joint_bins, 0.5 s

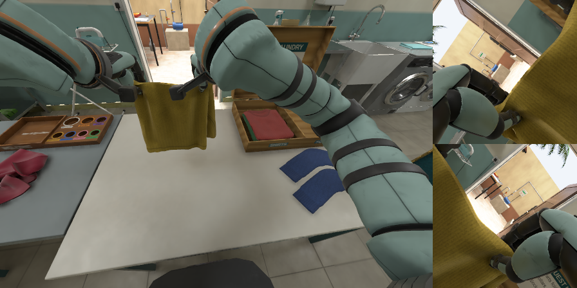R joints 92 39 -40 118 86 -132 109, 524 -32 1141, 42 0 -91, 89 20 41, 2, tips 14 35 103, 18 50 105, 5 50 105. L joints 143 72 -109 126 78 -67 103, 527 118 1142, 42 0 -91, -88 22 -41, 2, tips 15 -35 103, 18 -51 106, 6 -50 105. Torso joints 196. Base. Head -9 37. Camera 175 -12 1314, 66 -12 -74, -15 -99 3

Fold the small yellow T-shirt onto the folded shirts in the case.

128 128 128 128 128 128 128 0 128 128 128 128 128 128 128 128 128 128 127 128 128 128 128 129 0 128 128 128 128 128 128 128 128 128 128 128 128 128 128 128
